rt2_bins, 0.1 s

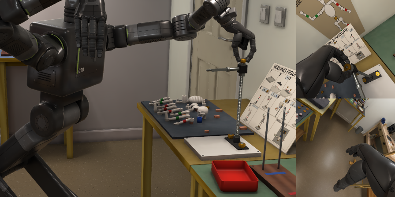R 407 -458 428, 0 0 -100, 50 -86 0, 96, tips 15 -12 123, 21 106 124, 4 106 125, -13 107 122, -28 104 102. L 628 187 333, 2 -1 -100, -78 -63 -1, 17, tips 15 -31 124, 23 -63 125, 6 -63 125, -10 -43 56, -22 -42 51. Base. Camera 1025 -1501 617, -40 88 -25, 91 42 3

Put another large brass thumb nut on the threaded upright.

0 128 128 128 128 128 128 0 128 128 128 128 128 128 128 128 128 128 128 128 128 128 128 128 128 128 129 128 87 250 128 128 128 128 128 128 128 128 128 128 128 128 128 128 128 128 128 128
